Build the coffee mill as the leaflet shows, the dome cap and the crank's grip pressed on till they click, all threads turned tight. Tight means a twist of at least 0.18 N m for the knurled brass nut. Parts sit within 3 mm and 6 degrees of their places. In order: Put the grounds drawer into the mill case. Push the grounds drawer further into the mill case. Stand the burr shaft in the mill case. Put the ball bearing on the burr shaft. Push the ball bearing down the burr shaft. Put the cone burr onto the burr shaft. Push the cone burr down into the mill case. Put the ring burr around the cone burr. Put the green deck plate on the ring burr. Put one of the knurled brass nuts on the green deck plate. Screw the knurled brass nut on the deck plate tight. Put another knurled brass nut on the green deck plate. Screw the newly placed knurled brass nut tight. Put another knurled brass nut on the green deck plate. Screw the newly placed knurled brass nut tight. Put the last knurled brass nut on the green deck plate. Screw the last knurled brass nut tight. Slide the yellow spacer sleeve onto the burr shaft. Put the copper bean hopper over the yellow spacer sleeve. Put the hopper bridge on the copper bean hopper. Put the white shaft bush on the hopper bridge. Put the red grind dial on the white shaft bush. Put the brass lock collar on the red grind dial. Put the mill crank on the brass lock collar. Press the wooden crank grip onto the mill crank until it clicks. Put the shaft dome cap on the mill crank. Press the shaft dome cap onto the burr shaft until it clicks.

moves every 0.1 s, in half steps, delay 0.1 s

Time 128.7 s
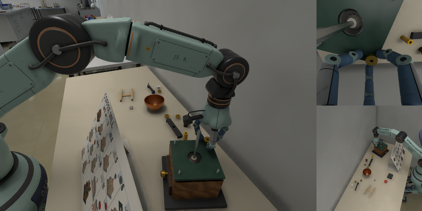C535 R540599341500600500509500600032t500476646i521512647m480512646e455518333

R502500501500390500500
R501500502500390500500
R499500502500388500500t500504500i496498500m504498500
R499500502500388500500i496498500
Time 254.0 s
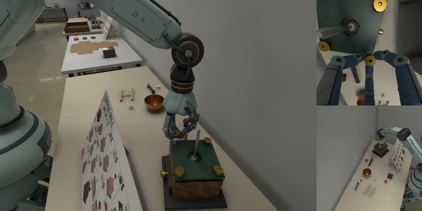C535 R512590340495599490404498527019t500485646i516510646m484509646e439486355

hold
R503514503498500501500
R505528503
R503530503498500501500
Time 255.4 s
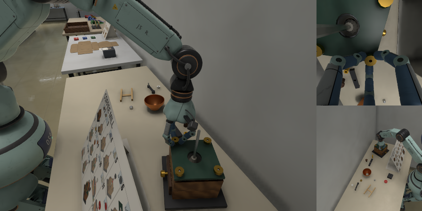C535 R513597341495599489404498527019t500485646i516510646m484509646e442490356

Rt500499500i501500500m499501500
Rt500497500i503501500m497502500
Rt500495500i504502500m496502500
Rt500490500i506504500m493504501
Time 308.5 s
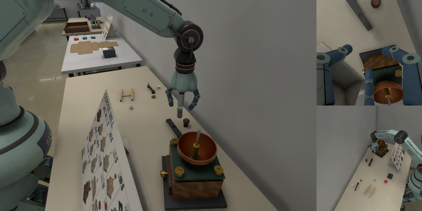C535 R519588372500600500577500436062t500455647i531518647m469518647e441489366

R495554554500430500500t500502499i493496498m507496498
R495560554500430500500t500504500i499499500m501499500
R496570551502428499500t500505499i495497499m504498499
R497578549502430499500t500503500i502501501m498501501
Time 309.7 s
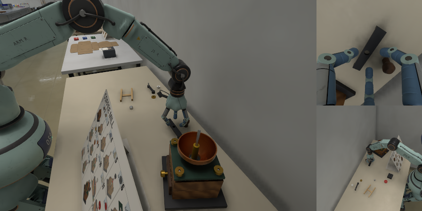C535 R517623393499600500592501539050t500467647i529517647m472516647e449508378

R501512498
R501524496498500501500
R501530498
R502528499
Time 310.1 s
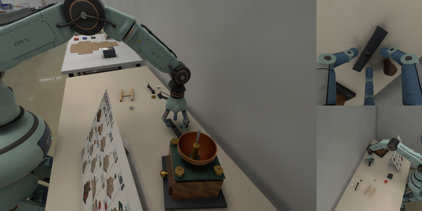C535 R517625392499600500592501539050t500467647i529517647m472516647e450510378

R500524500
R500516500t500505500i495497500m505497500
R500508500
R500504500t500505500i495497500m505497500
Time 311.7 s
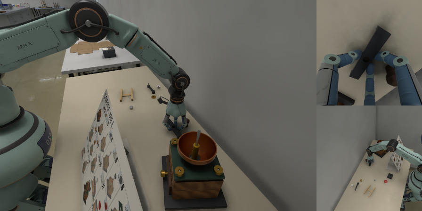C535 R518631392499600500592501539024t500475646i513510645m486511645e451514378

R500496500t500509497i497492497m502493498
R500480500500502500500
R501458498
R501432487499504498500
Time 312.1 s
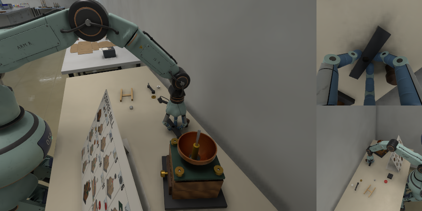C535 R518629392499600500592501538023t500474647i513510645m486510645e451513378

R501412475500506500500i494494496m506495496
R503406462501508502500
R506406455500510500500
R506410450500512500500
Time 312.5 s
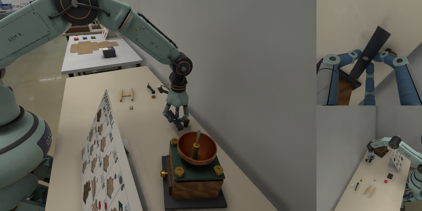C535 R518612387499600500594501534022t500474647i512510644m488510644e447502375

R505414446499512502500
R508414441499512502500
R509416439498514501500
R509420437498514501500
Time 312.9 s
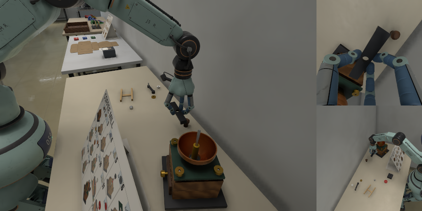C535 R520593376499600500597501526021t500474647i511510644m489510643e442492369

R510422433500514500500
R509426429501512502500
R510430426499512502500
R513434421498512501500
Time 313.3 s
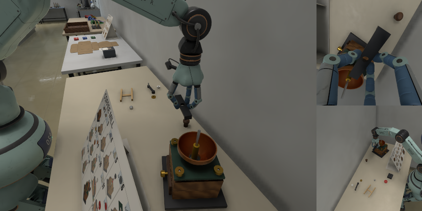C535 R521578363499600500599501517021t500474647i511510644m489510643e440487362

R514440419498512501500
R515450415500512500500
R516462410500510500500
R515484416498508501500
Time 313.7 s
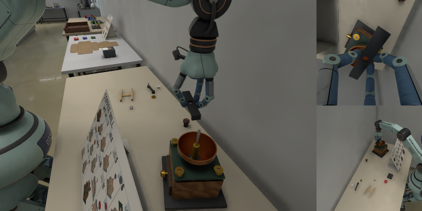C535 R525563344498600500600502507021t500474647i511510644m489510643e440488353

R515506429498506501500
R510520455500504500500
R505524476
R502514493
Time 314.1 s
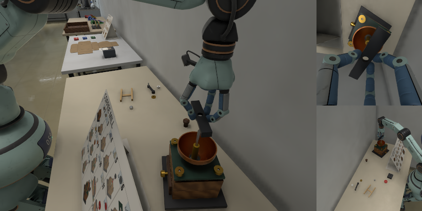C535 R528563328498600500600502502021t500474647i511510644m489510643e444494346

hold
R500500500
R500500500
R500500500
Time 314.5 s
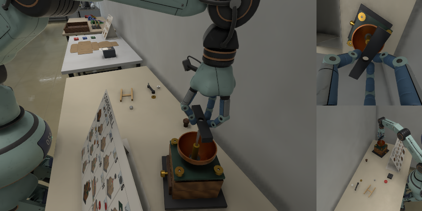C535 R528565327498600499600502502021t500474647i511510644m489510643e444495345

R501508502499500504500
R501520502500498506500
R502526501500498508500
R502526501500498506500
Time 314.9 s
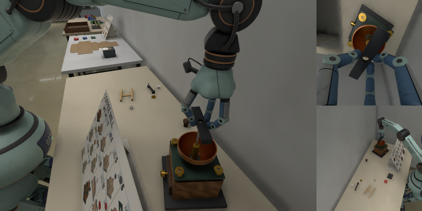C535 R528568328496600499600504502021t500474647i511510644m489510643e446498345

R502526499
R502528499501500502500
R500544500
R500556500
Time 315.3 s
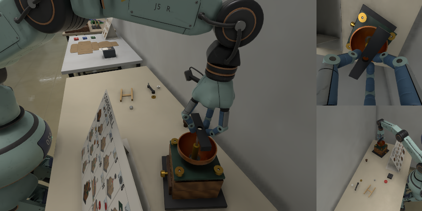C535 R528574328492600499600508503021t500474647i511510644m489510643e448503345

R500556500
R500544500
R500530500
R500520500i496494498m503495499
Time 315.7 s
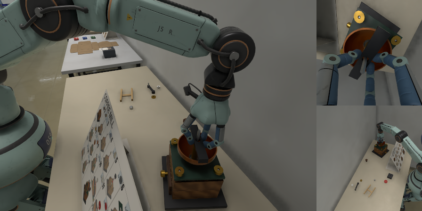C535 R528585328492600499600508503021t500474647i511510644m489510643e450506345

R500510500t500506497i501497499m498498500
Rt500499499i510503502m490503502
Rt500494500i517506503m484506503
Rt500494500i517506503m484506503
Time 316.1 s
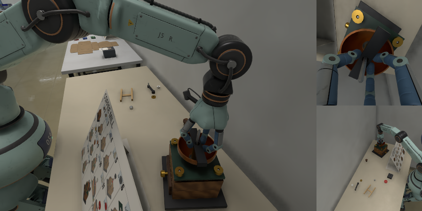C535 R528588328492600499600508503024t500473646i512510644m487510644e450507345

Rt500495500
Rt500498500i504502500m496502500
R501498502m499501500
R501488502
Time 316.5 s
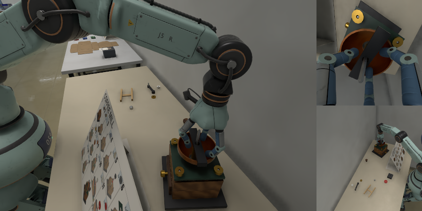C535 R528588328492600499600508503048t500467646i528516647m472516647e450507345

R500476506
R501462518499502498500
R503456539499504498500
R502458566499506498500
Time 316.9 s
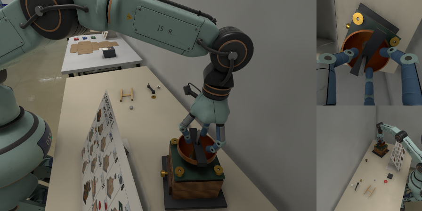C535 R529583329493600499600507502049t500467647i528516647m472516646e449504346

R503472589501508498500t500504500i497498500m503498500
R498484602501510498500t500503499i495498499m504498499
R496496603501512498500t500503500i497499500m503498500
R493506604501512498500t500503499i496498499m504498499
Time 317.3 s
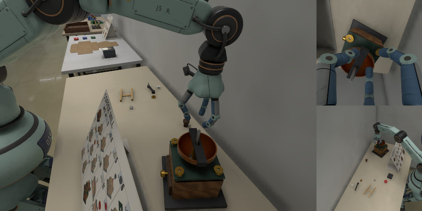C535 R529576347494600500600505497044t500470646i526515646m474515646e447499354

R492512602501512498500t500499500i501500500m499500500
R488516603501512498500t500503499i495497498m505497498
R488518603501512496500t500500501i501501501m499501501
R488522601503512495500m499501501
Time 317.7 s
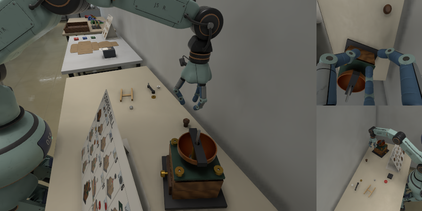C535 R527579370496600500599504487040t500471646i524514646m476514646e445495365

R486528602503514495500
R483532601503514497500
R483534599503512497500
R482538597501512498500
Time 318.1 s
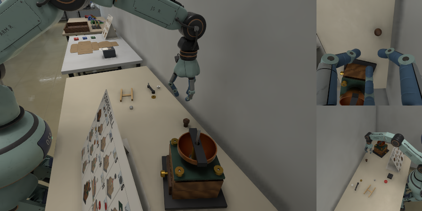C535 R524584392500600502597501478041t500471647i524514647m476514646e443495375

R481540593501512496500
R481546593503512495500
R479550587503512497500
R478558583503510497500
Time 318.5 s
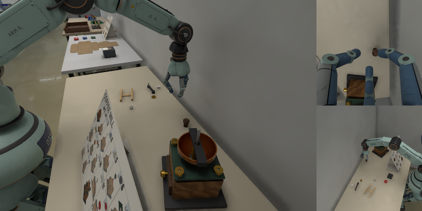C535 R520593413503600502595498469041t500471647i524515647m475514646e442498385

R479562577501508498500
R480566562501508498500
R484564546
R489552528502504499500
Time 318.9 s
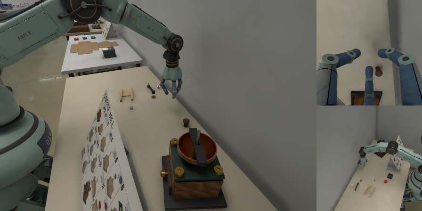C535 R516605428504600503593497463041t500471647i524515647m475514646e442505394

R495534512
R499520502
R500506500
hold
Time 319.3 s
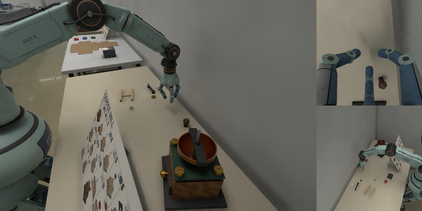C535 R514615433505600503592497460041t500471647i524515647m475514646e443510397

hold
hold
B500503500
B500509500
B500516500
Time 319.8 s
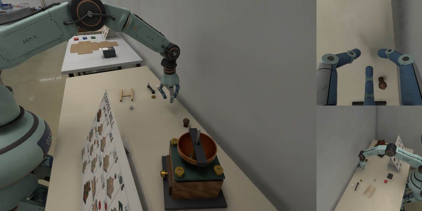C535 R514615433505600504592497460041t500471647i524515647m475514646e443510397

B500523500
B500528500
B500531501
B501533501
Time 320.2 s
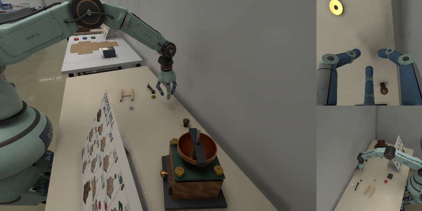C535 R510615443505600504592497460041t500471647i524515647m475514646e440510405

B501534500
B500534500
B500531500
B500529501
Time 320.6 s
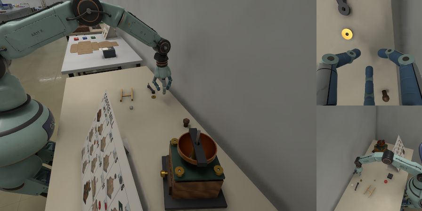C535 R505615457505600503592497460041t500471647i524515647m475514646e434510419

B500524501
B500518500
B500512500
hold
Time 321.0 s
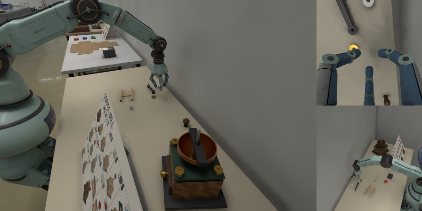C535 R501615467505600503592497460041t500471647i524515647m475514646e430510429

hold
hold
hold
hold
